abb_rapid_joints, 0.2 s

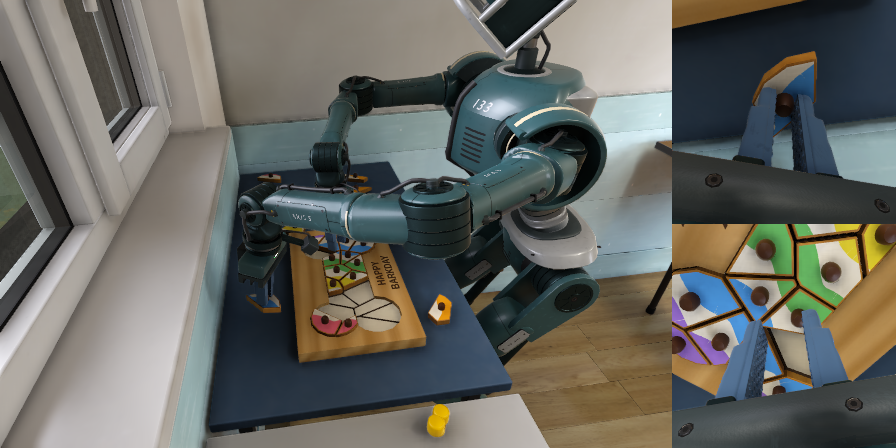R joints 89 1 -97 81 -86 81 112, 417 83 83, -6 4 -100, 53 85 0, 28. L joints 98 44 -109 82 95 -72 20, 557 270 93, 11 -3 -99, 28 96 0, 14. Torso joints 310. Base. Camera 396 887 656, 2 -84 -55, -100 0 -4
T_ROB_R: MoveAbsJ [88.9,1.0,-97.0,81.4,-86.4,81.4,112.0], vmax, fine, tool0;
T_ROB_R: g_MoveTo 28.1;
T_ROB_L: MoveAbsJ [97.7,44.4,-108.6,81.6,95.4,-71.7,19.9], vmax, fine, tool0;
T_ROB_L: g_MoveTo 14.0;
Set_torso [310.3];
Set_base [0.0,0.0,0.0];

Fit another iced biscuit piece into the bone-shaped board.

T_ROB_R: MoveAbsJ [89.9,10.2,-98.2,85.9,-87.9,81.2,105.8], vmax, fine, tool0;
T_ROB_L: MoveAbsJ [97.4,43.4,-107.8,84.2,96.7,-71.7,2.5], vmax, fine, tool0;
T_ROB_L: g_MoveTo 10.9;
Set_base [-0.1,0.0,0.0];
